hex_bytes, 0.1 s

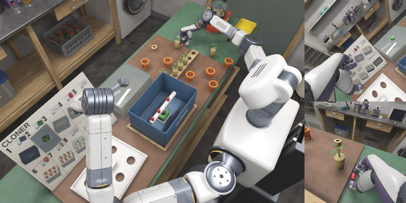R 186 1006 1147, -24 88 -40, -86 0 51, 16, tips 15 26 125, 15 68 126, 7 44 74, -10 40 66, -21 39 59. L -206 684 426, 0 100 0, 71 0 -71, 59, tips 15 -10 124, 21 -85 126, 4 -84 125, -12 -85 122, -27 -87 109. Base. Camera 1022, 0 82 57, 100 1 0

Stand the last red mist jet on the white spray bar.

800800800800800800D57800800800800800800800800800800800800800800800800800800800800800601800800800800800800800800800800800800800800800800800800
